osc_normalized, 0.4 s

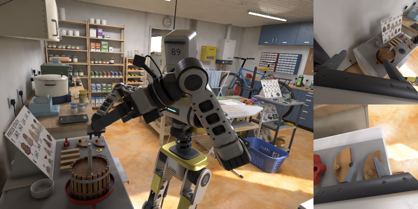R 300 -502 8, -12 -54 -83, -98 22 0, 44. L 561 251 431, 49 -64 -59, -85 -49 -18, 110. Base. Camera 766 631 601, -64 -72 -28, -76 65 7

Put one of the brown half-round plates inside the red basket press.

[0.014, 0.055, 0.181, 0.000, 0.000, 0.000, 0.20, 0.000, 0.000, 0.000, 0.000, 0.000, 0.000, -1.00, 0.000, 0.000, 0.000]
